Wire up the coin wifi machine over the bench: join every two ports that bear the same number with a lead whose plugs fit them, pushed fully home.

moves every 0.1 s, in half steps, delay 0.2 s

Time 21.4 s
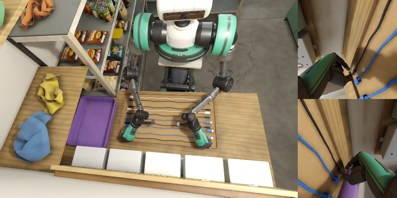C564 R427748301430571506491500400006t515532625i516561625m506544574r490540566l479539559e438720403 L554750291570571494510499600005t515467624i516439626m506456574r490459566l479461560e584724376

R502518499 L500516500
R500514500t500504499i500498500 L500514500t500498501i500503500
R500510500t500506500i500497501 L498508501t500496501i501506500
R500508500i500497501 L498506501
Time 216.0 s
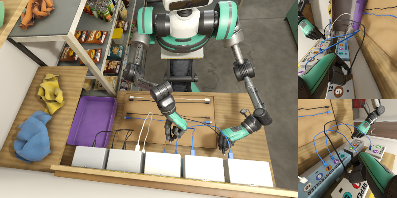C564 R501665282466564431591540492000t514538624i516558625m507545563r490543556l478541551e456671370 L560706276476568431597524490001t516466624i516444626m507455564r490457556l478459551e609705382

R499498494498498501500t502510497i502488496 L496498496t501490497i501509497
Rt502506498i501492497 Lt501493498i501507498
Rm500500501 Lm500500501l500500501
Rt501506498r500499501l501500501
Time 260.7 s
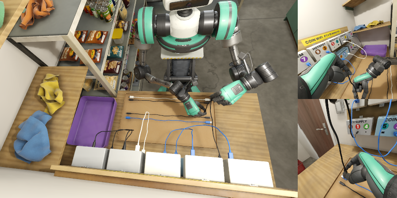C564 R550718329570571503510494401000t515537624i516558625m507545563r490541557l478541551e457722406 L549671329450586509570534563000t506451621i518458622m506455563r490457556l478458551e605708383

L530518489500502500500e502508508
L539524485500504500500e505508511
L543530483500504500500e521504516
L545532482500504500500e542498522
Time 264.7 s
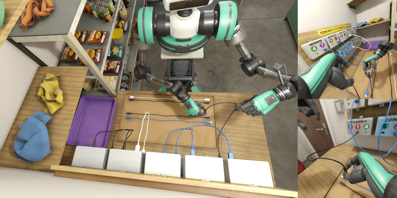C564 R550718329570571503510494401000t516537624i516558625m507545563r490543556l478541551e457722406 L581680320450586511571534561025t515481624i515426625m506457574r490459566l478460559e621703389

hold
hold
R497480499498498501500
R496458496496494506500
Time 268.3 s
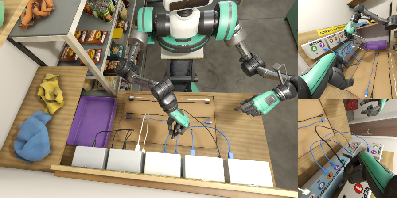C564 R504666287469572438594533491000t516537624i516558625m507545563r490543556l478541551e449663370 L581680320450586511571534561025t515481624i515426625m506457574r490459566l478460559e621703389

R496498478
R499498494
hold
hold
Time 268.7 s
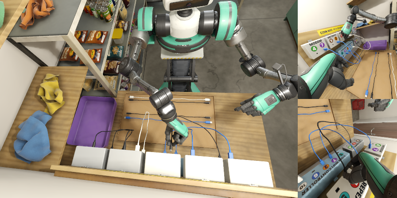C564 R501665277468567433592539495000t516536624i516558625m507545563r490543556l478541551e454659369 L581680320450586511571534561025t515481624i515426625m506457574r490459566l478460559e621703389

hold
hold
R500500496497498499500
R501498488496496500500
R500498487
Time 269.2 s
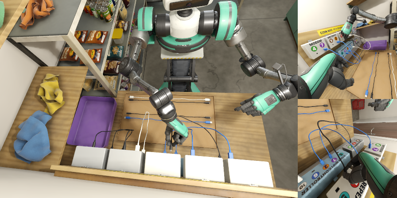C564 R501665277468566433592539495000t516536624i516558625m507545563r490543556l478541551e454659369 L581680320450586511571534561025t515481624i515426625m506457574r490459566l478460559e621703389

R499498489498500501500
R500500491
R500500491
R498500492
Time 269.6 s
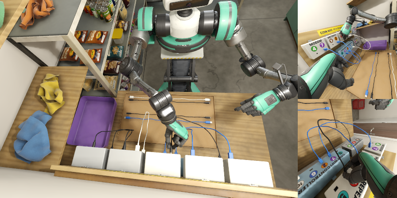C564 R501665274468565431592539495000t516536624i516558625m507545563r490543556l478541551e455659369 L581680320450586511571534561025t515481624i515426625m506457574r490459566l478460559e621703389

R497500490
hold
Rt499512496i502488496
hold
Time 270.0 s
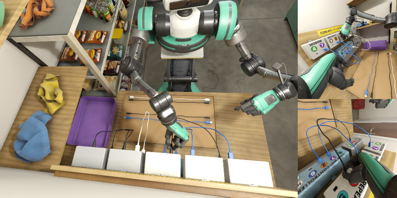C564 R501665273469565431592539495000t517536624i516558625m507545563r490543556l478541551e456658368 L581680320450586511571534561025t515481624i515426625m506457574r490459566l478460559e621703389

hold
R495500494t498514495i502485494
R496498491
R496500491
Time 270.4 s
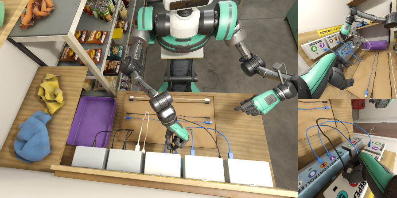C564 R502665273469565431592539495000t517537624i517558625m507545563r490543556l478541551e456658368 L581680320450586511571534561025t515481624i515426625m506457574r490459566l478460559e621703389

R494502492t498515495
hold
R494504492
R496504493
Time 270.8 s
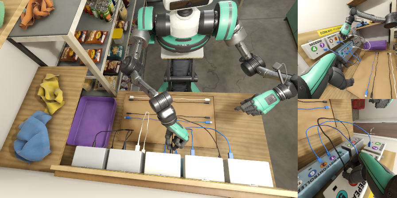C564 R501664273469565431592539495000t517537624i516558625m507545563r490543556l478541551e457658368 L581680320450586511571534561025t515481624i515426625m506457574r490459566l478460559e621703389

hold
hold
R496500493
hold
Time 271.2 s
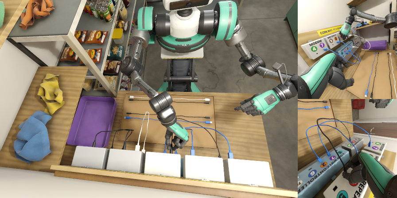C564 R501665273469565431592539495000t517537624i516558625m507545563r490543556l478541551e457658368 L581680320450586511571534561025t515481624i515426625m506457574r490459566l478460559e621703389

hold
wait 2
R496502491t499523491i504477490m500500501
Rt501529486i506470485
R494502487t501530486
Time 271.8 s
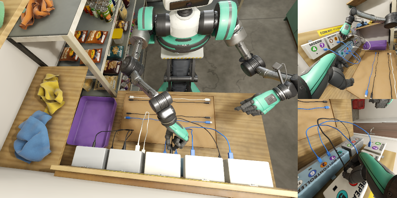C564 R501664273469565431592539495000t517537624i516558625m507545563r490543556l478541551e457658368 L581680320450586511571534561025t515481624i515426625m506457574r490459566l478460559e621703389

R493504486i505470484
R493504481t500529486m500500499
R491504478
R492504479
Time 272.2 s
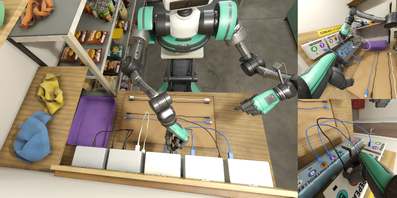C564 R501664273469565431592539495000t517538624i516558625m507545563r490543556l478541551e457658368 L581680321450586511571534561025t515481624i515426625m506457574r490459566l478460559e621703389

Rt501529486i505470485
R493506490
R494504496
R495504498
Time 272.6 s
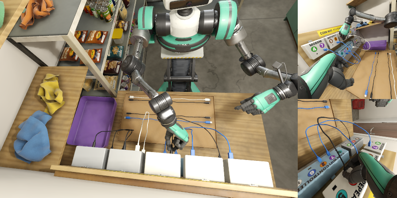C564 R501664272469565431592539495000t518538624i517558625m507545563r490543556l478541551e458657368 L581679321450586510571534561025t515481624i515426625m506457574r490459566l478460559e621703389

R496502496
hold
hold
Rt503530485i506469484
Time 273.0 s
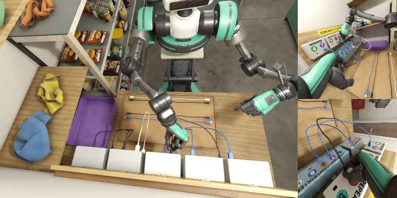C564 R501665272469565431592539495000t517538624i516558625m507545562r490543556l478541551e457658368 L581680320450586511571534561025t515481624i515426625m506457574r490459566l478460559e621703389

R494500492
R492502488
R492502484
R491504478
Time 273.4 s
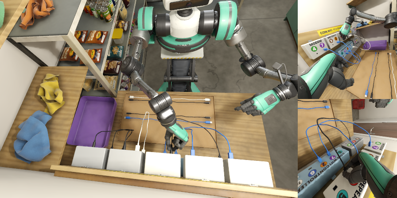C564 R501664272469565431592539495000t517538624i516558625m507545562r490543556l478541551e457658368 L581680320450586511571534561025t515481624i515426625m506457574r490459566l478460559e621703389

R489506474
hold
hold
R489504492
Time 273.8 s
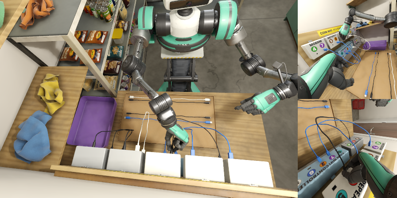C564 R501664271469565431592539496000t521539623i516558625m507545562r490543556l478541551e459657368 L581679321450586510571535561025t515481624i515426625m506457574r490459566l478460559e621703389

R493500504
R495500503 L497502495
hold
R494500501
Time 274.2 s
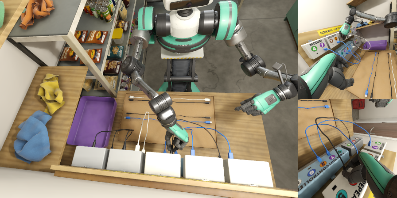C564 R501664272469565431592539495000t520539623i516559625m507545562r490543556l478541551e457657368 L581680320450586511571534561025t515481624i515426625m506457574r490459566l478460559e621703389

hold
hold
R494498501t500526487i506471485
R493496504t499520491i504476489
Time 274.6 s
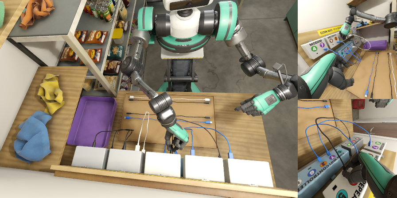C564 R501664272469565431592539495000t520539623i516559625m507545562r490543556l478541551e457658368 L581680320450586511571534561025t515481624i515426625m506457574r490459566l478460559e621703389

Rt499516494i504480492
Rt499514495i502483493
R497500499t499510497i499487495
Rt500509497i499489496
